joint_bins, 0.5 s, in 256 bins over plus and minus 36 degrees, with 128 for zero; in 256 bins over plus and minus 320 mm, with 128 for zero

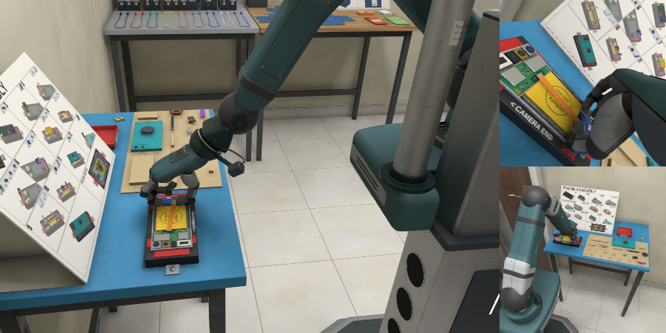R joints -87 37 113 -14 -8, 78 579 26, 9 12 -99, -7 99 11, 12, tips 18 28 107, 18 67 108, 6 43 74. Torso joints 600. Base. Camera -618 522 542, 84 -12 -53, -13 -99 3

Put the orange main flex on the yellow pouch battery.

128 130 124 130 128 35 128 128 128 128 128 128 128 128 128 128 128 128 128
